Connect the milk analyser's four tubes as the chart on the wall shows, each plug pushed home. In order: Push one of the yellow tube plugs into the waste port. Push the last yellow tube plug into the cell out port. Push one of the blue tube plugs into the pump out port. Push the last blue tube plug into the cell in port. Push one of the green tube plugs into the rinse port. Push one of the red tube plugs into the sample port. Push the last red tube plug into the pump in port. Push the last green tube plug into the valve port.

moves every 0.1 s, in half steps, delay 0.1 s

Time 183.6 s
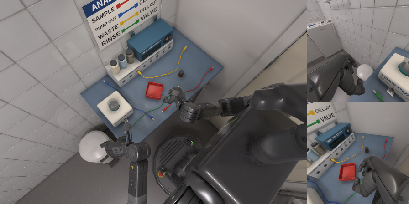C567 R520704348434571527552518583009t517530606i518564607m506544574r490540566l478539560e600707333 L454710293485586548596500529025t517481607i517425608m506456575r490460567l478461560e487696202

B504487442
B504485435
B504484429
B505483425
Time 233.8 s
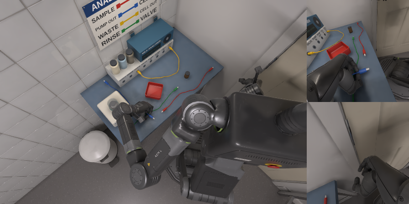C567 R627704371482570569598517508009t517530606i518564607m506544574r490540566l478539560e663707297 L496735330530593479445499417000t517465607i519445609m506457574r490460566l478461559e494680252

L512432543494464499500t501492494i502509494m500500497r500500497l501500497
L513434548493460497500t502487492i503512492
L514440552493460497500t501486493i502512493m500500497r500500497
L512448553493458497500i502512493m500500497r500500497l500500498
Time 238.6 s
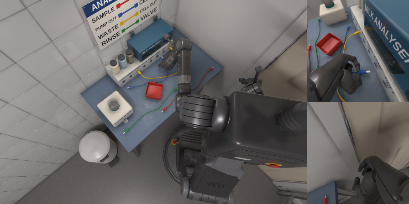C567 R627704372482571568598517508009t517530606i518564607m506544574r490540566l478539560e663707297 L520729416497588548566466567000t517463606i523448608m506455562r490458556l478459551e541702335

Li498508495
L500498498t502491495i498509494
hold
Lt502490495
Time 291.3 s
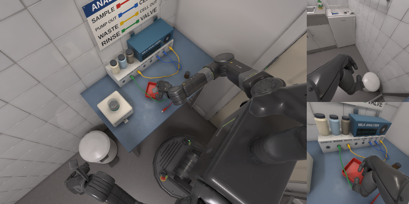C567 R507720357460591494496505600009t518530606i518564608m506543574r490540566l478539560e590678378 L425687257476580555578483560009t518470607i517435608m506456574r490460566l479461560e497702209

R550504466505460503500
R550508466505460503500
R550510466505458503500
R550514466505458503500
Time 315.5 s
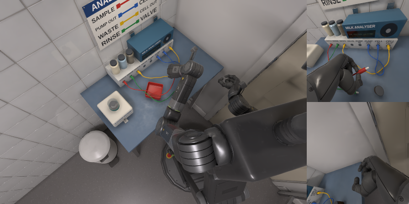C567 R597704375448540576585518549010t517530606i517565608m507544574r490541565l478539559e666706295 L534712389525591533595484473000t518465606i519447608m507455563r490459557l478459552e518701303

L471500519500462492500e517490523
L471502517500462490500
L469504519502460491500
L469506519502460491500
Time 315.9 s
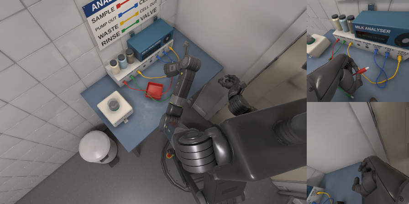C567 R597704375448540576585518549010t517530606i517565608m507544574r490541565l478539559e666706295 L529712393521590539598478499000t518465606i519447608m507455563r490458556l478458552e522700307

L471508517502460491500e505488523
L471508517502462491500e493484524
L469510517502462491500e493484524
L467514520502462491500e495482524
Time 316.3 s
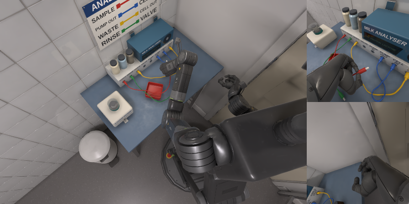C567 R597704375448540575585518549010t517530606i517565608m507544574r490541565l478539559e666706295 L523714397515588545593472524000t518465606i519447608m507455563r490458556l478458552e524697312

L469520519502460491500e492482526
L468526523502460491500e488478527
L468534523500462492500e490478527
L467544526498464490500e496476530
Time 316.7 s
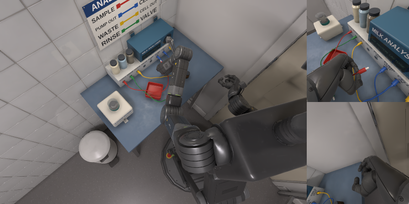C567 R597704375448540575585518549010t517530606i517565608m507544574r490541565l478539559e666707295 L517718401507587549582466547000t518465606i519447608m507455563r490458556l478458552e522694317

L470554523496468491500e496474530
L478548519496476493500t500494498i501505498r500499500e491476525
L485536514497486495500t500493497i501506497e492482518
L491518506t501492496i502507496l500500499e496492509
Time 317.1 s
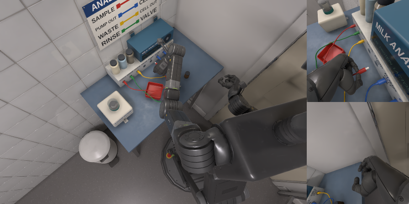C567 R597704375448540575585518549010t517530606i517565608m507544574r490541565l478539559e666706295 L511727406502587549567463564000t518465606i519447608m507455563r490458556l478458552e521689322

Lt501495497i501505497r500500499e498498502
hold
hold
hold
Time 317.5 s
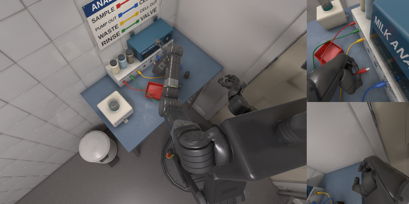C567 R597704375448540575585518549010t517530606i517565608m507544574r490541565l478539559e666707295 L510730407502588548565463566000t517464606i519447608m507455563r490457556l478458551e521688323

hold
L491502506498496498500
L485506514494494499500
L481506517494494499500
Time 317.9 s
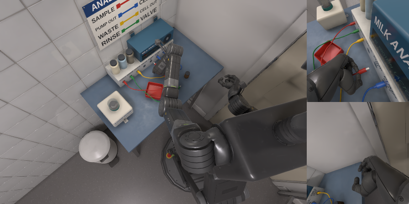C567 R597704375448540575585518550010t517530606i517565608m507544574r490541565l478539559e666707295 L509730407502588547565463566000t517464606i519447608m507455563r490457556l478458551e521687324

L485504516494496499500e493472524
L486502511e487476517
L488498509e487482513
L491496506
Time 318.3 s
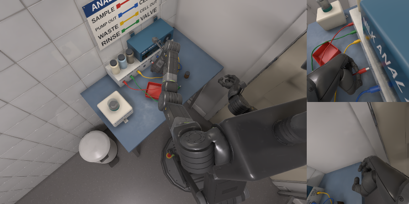C567 R597704375448540575585518549010t517530606i517565608m507544574r490541565l478539559e666707295 L506731410500590544563466570000t517464606i519447608m507455563r490457556l478458551e520682329

L493494506
L493492506
L493488506
L493488506t501493497i501506497
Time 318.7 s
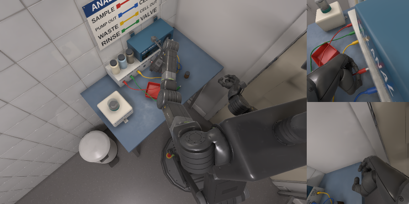C567 R597704375448540575585518549010t517530606i517565608m507544574r490541565l478539559e666707295 L505731411501590544563466570000t517464606i519447608m507455563r490457556l478458551e519680330

hold
Lt502491496i502508496
Li502509495
Lt503490495i502510494
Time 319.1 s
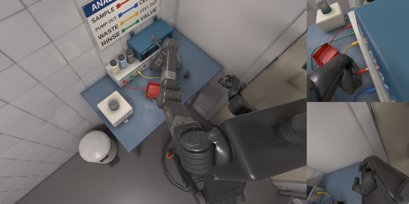C567 R597704375448540576585518550010t517530606i517565608m507544574r490541565l478539559e666707295 L505730411501590544563466570000t516464606i519447608m507455563r490457556l478458551e519680331

Lt502490495i499511493
hold
hold
hold
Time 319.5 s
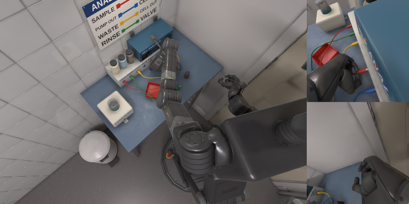C567 R597704375448540575585518550010t517530606i517565608m507544574r490541565l478539559e666707295 L504730411501590544562466570000t516463606i520447609m507455563r490457556l478458551e519679331

L493496506t503487493i502514490
L490494510t503486492i502515489
L489492513
L489492515
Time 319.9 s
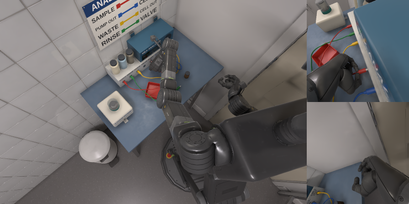C567 R597704375448540576585518550010t517530606i517565608m507544574r490541565l478539559e666707295 L504730412501590544562466570000t515462605i519447609m507455563r490457556l478458551e518679331

L489492513
hold
hold
hold
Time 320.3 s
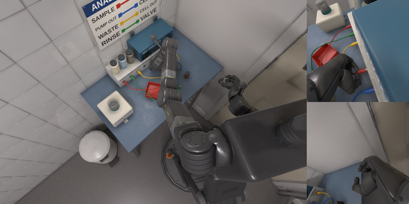C567 R597704375448539576585518550010t517530606i517565608m507544574r490541565l478539559e666707295 L504729412501590543562466570000t515462605i519447609m507455563r490457556l478458551e519678332

L485492514
L482492518
L480492521
L480490523
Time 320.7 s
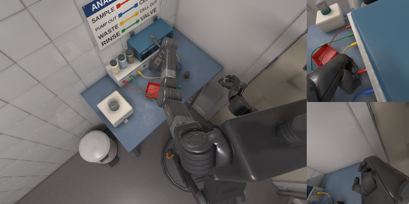C567 R597704375448539576585518550010t517530606i517565608m507544574r490541565l478539559e666707295 L504729412501590543562466570000t514461605i519446609m507455563r490457556l478458551e519678332

hold
hold
hold
L490496510
L495498503
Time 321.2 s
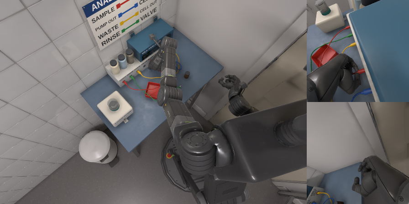C567 R597704375448539576585518550010t517530606i517565608m507544574r490541565l478539559e666707295 L503729413501590543562466570000t514461605i519446609m507455563r490457556l478458551e519676333

L500502498
L505504493
hold
L503502493
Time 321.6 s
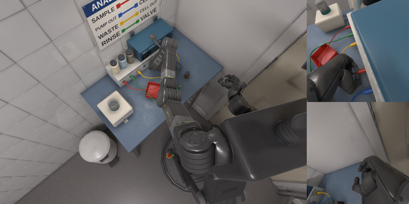C567 R597704375448540575585518549010t517530606i517565608m507544574r490541565l478539559e666707295 L503729413500590544562465570000t516462605i519447608m507455563r490457556l478458551e518679331

hold
hold
L502500498
L502500498500500502500t502492495i502509493m500500502r500501502l500501501
Lt502501500i500498498m500500504r500501504l501501503
